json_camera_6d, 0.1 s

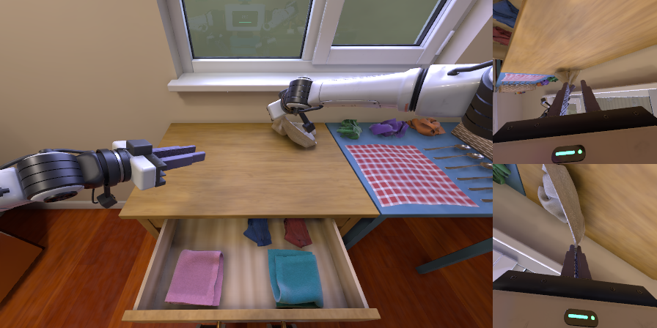R 134 -202 660, 2 -15 99, -91 41 8, 3. L -137 -29 460, 59 -19 79, -76 -45 47, 30. Base. Head 0 45. Camera 1291, 0 -71 -71
{"right": {"position": [0.134, -0.202, 0.660], "rotation": [0.413, 0.902, 0.126, -0.911, 0.405, 0.080], "gripper": 0.003}, "left": {"position": [-0.137, -0.029, 0.460], "rotation": [-0.269, 0.872, 0.409, -0.761, -0.452, 0.465], "gripper": 0.030}, "base": [0.000, 0.000, 0.000], "head": [-0.001, 0.785]}

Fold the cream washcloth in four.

{"right": {"position": [0.130, -0.211, 0.628], "rotation": [0.277, 0.952, 0.129, -0.961, 0.273, 0.048], "gripper": 0.003}, "left": {"position": [-0.138, -0.029, 0.461], "rotation": [-0.269, 0.872, 0.409, -0.761, -0.452, 0.464], "gripper": 0.030}, "base": [0.000, 0.000, 0.000], "head": [-0.001, 0.786]}
